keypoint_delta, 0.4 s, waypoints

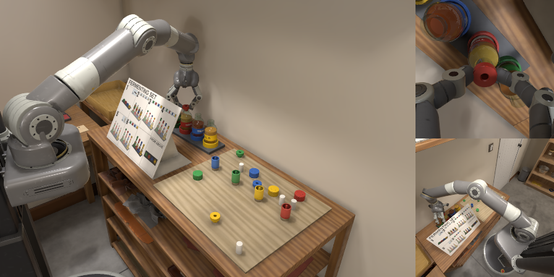R -97 642 1402, -4 100 1, -100 -4 8, 24, tips 0 -25 174, 30 95 176, 0 23 176, -30 94 176. Base. Camera 796, 0 50 86, 100 -1 0

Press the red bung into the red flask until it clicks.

R501502501485500500513501498t500531486i500500500m500454474r500501500 B500500499
